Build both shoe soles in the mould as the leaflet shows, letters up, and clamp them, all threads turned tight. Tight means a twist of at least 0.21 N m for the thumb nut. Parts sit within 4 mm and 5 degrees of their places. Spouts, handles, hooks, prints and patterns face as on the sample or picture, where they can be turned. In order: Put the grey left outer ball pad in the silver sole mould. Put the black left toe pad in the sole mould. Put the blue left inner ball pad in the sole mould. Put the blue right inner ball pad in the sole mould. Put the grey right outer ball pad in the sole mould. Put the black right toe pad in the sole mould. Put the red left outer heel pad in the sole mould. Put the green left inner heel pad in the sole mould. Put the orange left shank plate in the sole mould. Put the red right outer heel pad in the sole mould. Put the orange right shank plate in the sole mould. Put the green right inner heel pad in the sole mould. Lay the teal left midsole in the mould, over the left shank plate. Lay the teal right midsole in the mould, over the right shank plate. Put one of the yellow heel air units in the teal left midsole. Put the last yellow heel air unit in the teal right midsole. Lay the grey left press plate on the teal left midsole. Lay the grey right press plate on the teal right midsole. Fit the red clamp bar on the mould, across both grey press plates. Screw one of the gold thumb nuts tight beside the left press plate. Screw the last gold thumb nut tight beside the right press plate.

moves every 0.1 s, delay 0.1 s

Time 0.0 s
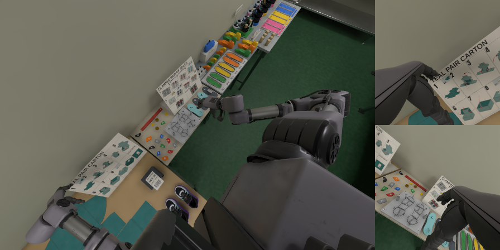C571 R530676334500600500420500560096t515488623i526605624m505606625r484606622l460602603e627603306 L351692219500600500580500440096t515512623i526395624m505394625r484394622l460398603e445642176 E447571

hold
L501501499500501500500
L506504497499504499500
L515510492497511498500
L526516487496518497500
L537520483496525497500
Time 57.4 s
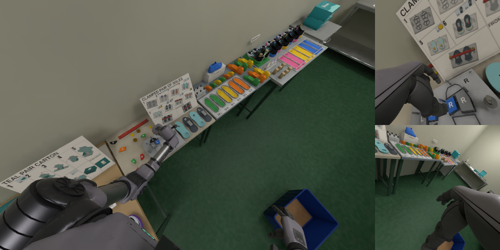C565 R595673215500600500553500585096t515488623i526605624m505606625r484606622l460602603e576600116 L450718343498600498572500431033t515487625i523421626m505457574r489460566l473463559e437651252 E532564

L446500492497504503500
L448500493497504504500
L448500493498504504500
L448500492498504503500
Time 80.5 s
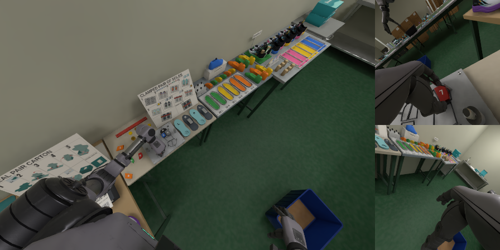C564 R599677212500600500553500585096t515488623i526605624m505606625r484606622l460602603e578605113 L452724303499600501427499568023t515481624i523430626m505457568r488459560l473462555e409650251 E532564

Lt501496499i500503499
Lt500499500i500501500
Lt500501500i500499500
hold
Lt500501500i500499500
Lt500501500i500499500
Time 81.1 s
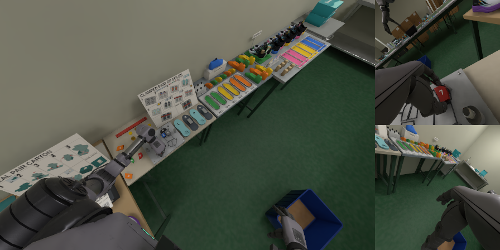C564 R599677212500600500553500585096t515488623i526605624m505606625r484606622l460602603e578605113 L452724303499600501427499568024t515482624i523429626m505457568r488459560l473462555e409650252 E532564

Lt500503500i500496500
Lt500506500i501491500m500500502r500500502l500500501
Lt500504500i501490500m500500504r500501504l500501503
Lt500501500i500495500m500500505r500501504l500501504
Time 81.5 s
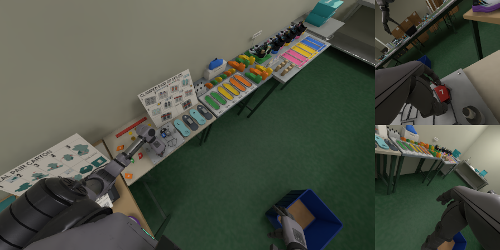C564 R599677212500600500553500585096t515488623i526605624m505606625r484606622l460602603e578605113 L452724303499600501427499568029t514485624i523425626m505457569r488459561l473462555e409650251 E532564

L500499500i500499500r500501503
L500495500i500502500r500500502
L500490500m500500501l500500501
L499482500500499500500r500500501
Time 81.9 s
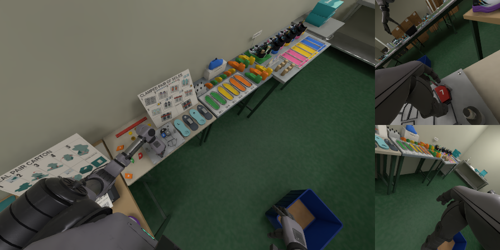C564 R599677212500600500553500585096t515488623i526605624m505606625r484606622l460602603e578605113 L452723303499600501427499568033t515487624i523420626m505457573r489460565l473463559e408650251 E532564

L499476498500497500500
L497477491500491500500
L495483483499483499500
L491492471499472499500
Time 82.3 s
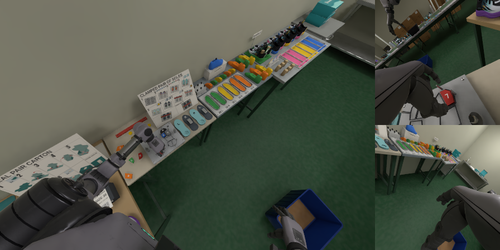C564 R599677212500600500553500585096t515488623i526605624m505606625r484606622l460602603e578605113 L452716302499600501425499566032t515486624i523421626m505457574r489460566l473463559e401647250 E532564

L489497463499463499500
L489501459500460499500
L490501463500463499500
L493503472500472499500
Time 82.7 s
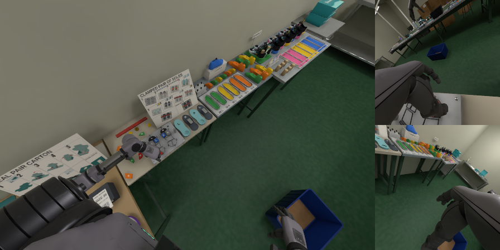C564 R598677212500600500553500585096t515488623i526605624m505606625r484606622l460602603e578605113 L447713288499600500403499524032t515486624i523421626m505457574r489460566l473463559e383636235 E532564

L495505483500482499500
L498504493501491500500
L499502497
hold
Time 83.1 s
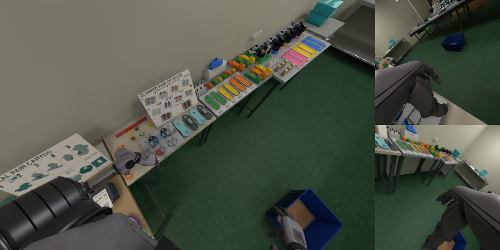C564 R599677212500600500553500585096t515488623i526605624m505606625r484606622l460602603e578605113 L445714280500600500400500494032t515486624i523421626m505457574r489460566l473463559e378631222 E532564

hold
R500499500 L500499501
R500494500e503492500 L500495501e499495502
R500487500e501486500 L500487500e499487501
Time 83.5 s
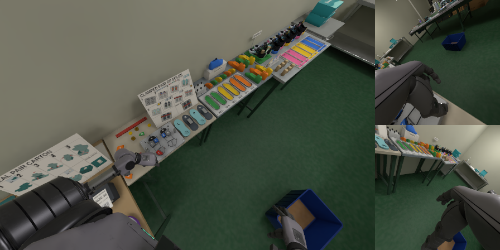C564 R599677212500600500553500585096t515488623i526605624m505606625r484606622l460602603e579604113 L445714280500600500400500494032t515486624i523421626m505457574r489460566l473463559e379631222 E532564

R500481500e499482500 L500481500e500481500
R500481499e499481500 L500481500e500481500
R501487500e499487500 L500488500e501487500
Re500495500
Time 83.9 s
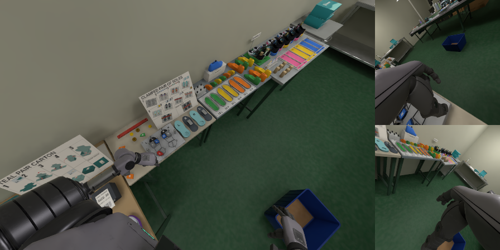C564 R594674216500600500552500585096t515488623i526605624m505606625r484606622l460602603e576601117 L440711283500600500400500493032t515486624i523421626m505457574r489460566l473463559e374628224 E532564

hold
hold
hold
hold
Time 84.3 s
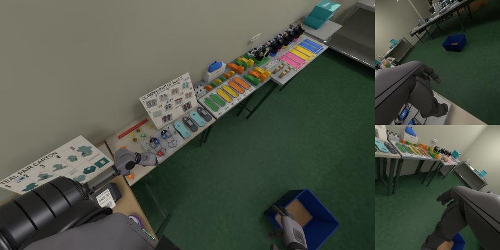C564 R600672216500600500552500586096t515488623i526605624m505606625r484606622l460602603e582599117 L445709282500600500400500493032t515486624i523421626m505457574r489460566l473463559e380626222 E532564

B505496507
B515488520
B527478537
B538469551
B545464561
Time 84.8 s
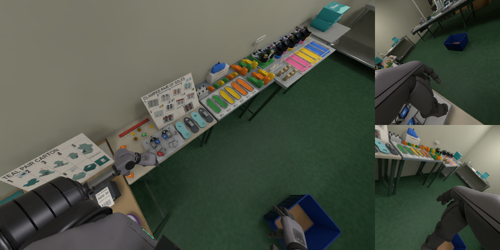C564 R596675215500600500552500585096t515488623i526605624m505606625r484606622l460602603e582602118 L442712281500600500400500493032t515486624i523421626m505457574r489460566l473463559e378628222 E532564

B550461566
B550461567
B547463563
B541468555
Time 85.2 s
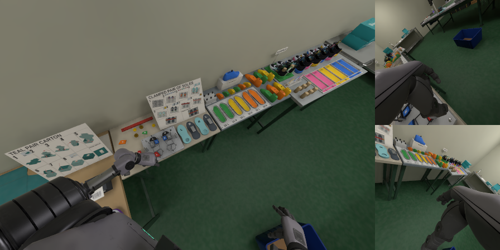C564 R601675218500600500550500586096t515488623i526605624m505606625r484606622l460602603e584602118 L445712281500600500400500491032t515486624i523421626m505457574r489460566l473463559e380629221 E532564

B532475543
B520484528
R497501499
hold
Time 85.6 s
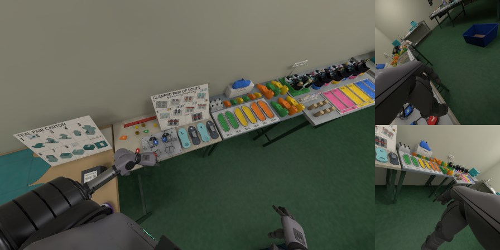C564 R596674215500600500552500585096t515488623i526605624m505606625r484606622l460602603e577601116 L443711282500600500400500494032t515486624i523421626m505457574r489460566l473463559e375628223 E532564

hold
hold
hold
hold
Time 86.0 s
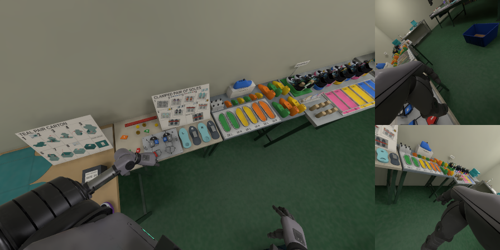C564 R595674214500600500553500585096t515488623i526605624m505606625r484606622l460602603e575602115 L442711282500600500400500494032t515486624i523421626m505457574r489460566l473463559e375628224 E532564

L499500500500499500500
L496500502500494500500
L490500505500487500500
L480500509500476500500
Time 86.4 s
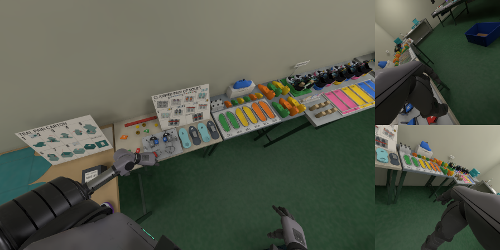C564 R595674214500600500553500585096t515488623i526605624m505606625r484606622l460602603e575602115 L441711283500600500401500489032t515486624i523421626m505457574r489460566l473463559e375628224 E532564

L472500512500466500500
L467500514500459500500
L466500514501456500500
L467501514501457500500
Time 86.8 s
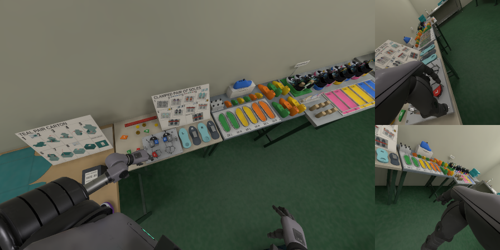C564 R595674214500600500553500585096t515488623i526605624m505606625r484606622l460602603e575602115 L429711288500600499417499444032t515486624i523421626m505457574r489460566l473463559e370621220 E532564

L470501512501461500500
L472500513501463501500
L471500513501462501500
L470502514501460501500
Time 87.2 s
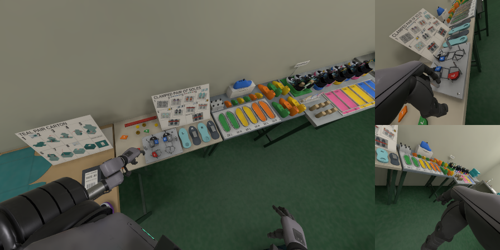C564 R595674214500600500553500585096t515488623i526605624m505606625r484606622l460602603e575602115 L418711293500600499453499412032t515486624i523421626m505457574r489460566l473463559e370619214 E532564

L467507515501457500500
L465513516501455500500
L463522517501453501500
L464528517500453501500
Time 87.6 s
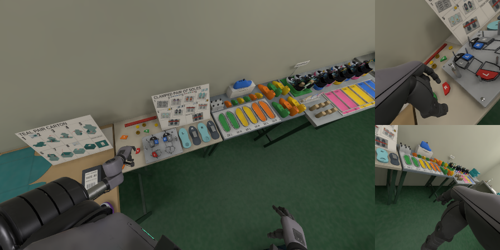C564 R595674214500600500553500585096t515488623i526605624m505606625r484606622l460602603e575602115 L405714298501600500510499400032t515486624i523421626m505457574r489460566l473463559e372622215 E532564

L466531516500455501500
L468530514500458501500
L476523510500469501500
L484515507500479501500
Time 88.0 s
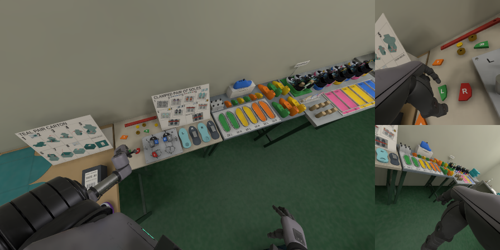C564 R596675212500600500553500585096t515488623i526605624m505606625r484606622l460602603e576603113 L392727303501600500566499425032t515486624i523421626m505457574r489460566l473463559e382635220 E532564

L492508503500489501500
hold
hold
L500501500
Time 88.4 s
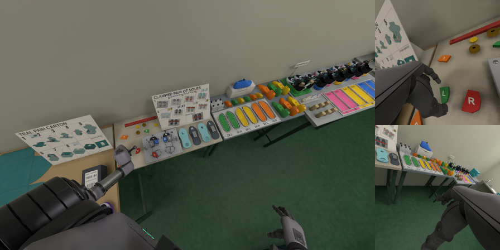C564 R596675212500600500553500585096t515488623i526605624m505606625r484606622l460602603e576603113 L388731305501600501579500439032t515486624i523421626m505457574r489460566l473463559e386638224 E532564

hold
L500500500
L500501500t501499500i500502500
L500506500t500495500i499505500
L501511500499500501500
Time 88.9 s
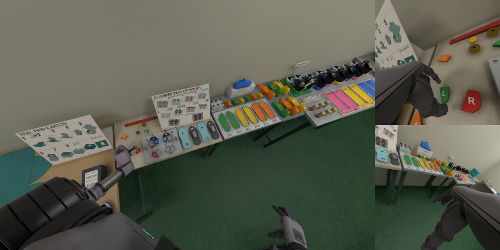C564 R595674214500600500553500585096t515488623i526605624m505606625r484606622l460602603e575602115 L387730307500600500579500439032t515486624i523421626m505457574r489460566l473463559e386637225 E532564

L501509500t500496500i499505500
L500505501t500496500i499505500
Li499505500
Lt500496500i499505500
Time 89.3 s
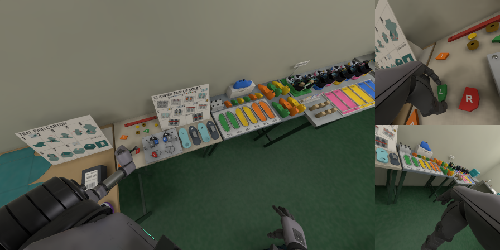C564 R596675212500600500553500585096t515488623i526605624m505606625r484606622l460602603e576603113 L388734305499600499579500439024t515481624i523428626m505457574r489460566l473463559e389640225 E532564

Lt500499500i500503500
Lt501496500i500504499m500500499r500500499l500500499
Lt501496499i500505498m500500497r500500497l500500498
Lt501494499i500506499l500500497
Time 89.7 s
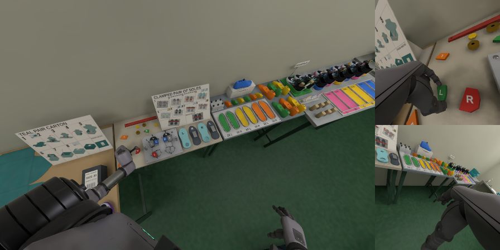C564 R595674214500600500553500585096t515488623i526605624m505606625r484606622l460602603e575602115 L387733307499600500579500439021t515480625i522430626m505457573r489460565l473463559e389639226 E532564

Lm500500497r500500497
L501495501m500500497r500499498l500499498
L504489502r500499498
L510480507l500499499
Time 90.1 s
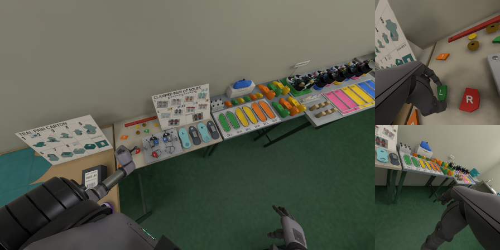C564 R595674214500600500553500585096t515488623i526605624m505606625r484606622l460602603e575602115 L387732307499600500579500439020t515479624i522431626m505457569r489459562l473462556e388639226 E532564

L517473513
L525467517500501499500
L530465518
L533466517500501500500
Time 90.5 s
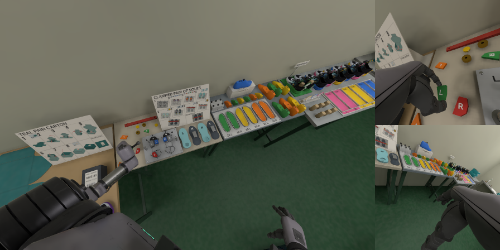C564 R595674214500600500553500585096t515488623i526605624m505606625r484606622l460602603e575602115 L395721312500600500579500438020t515479624i522431626m505457569r489459561l473461555e387638227 E532564

L536468515
L538474511
L536480507
L537488503500501500500
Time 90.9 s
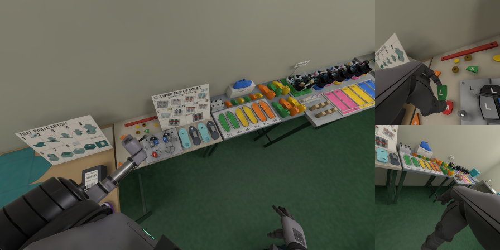C564 R595675212500600500553500585096t515488623i526605624m505606625r484606622l460602603e576603113 L410710316500600500578500438020t515479624i522431626m505457569r489459561l473461555e394643227 E532564

L537494500
L536501495
L536506491
L536513486
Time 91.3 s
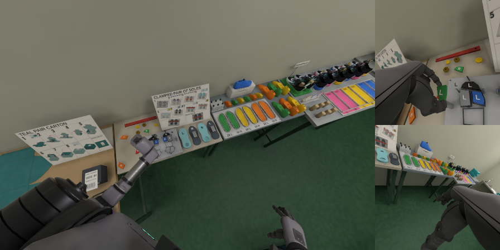C564 R595674214500600500553500585096t515488623i526605624m505606625r484606622l460602603e575602115 L424707317499600500578500437020t515479624i522431626m505457569r489459561l473461555e408649227 E532564

L535518483500501500500
L533523480
L530524480500501499500
L522520483
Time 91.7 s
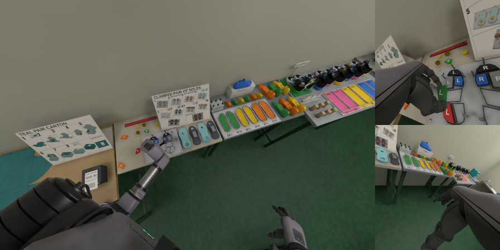C564 R596675212500600500553500585096t515488623i526605624m505606625r484606622l460602603e576603113 L439716308499600500577500437020t515479624i522431626m505457569r489459561l473461555e426652219 E532564

L514513488
L506507494
hold
hold
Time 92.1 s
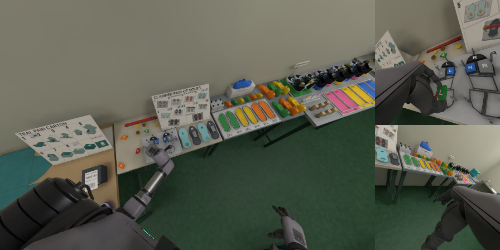C564 R595674214500600500553500585096t515488623i526605624m505606625r484606622l460602603e575602115 L444719305500600500577500436020t515479624i522431626m505457569r489459561l473461555e432651217 E532564

hold
L500500500
L500501500
L500506501
L499512502500501500500
L499517502
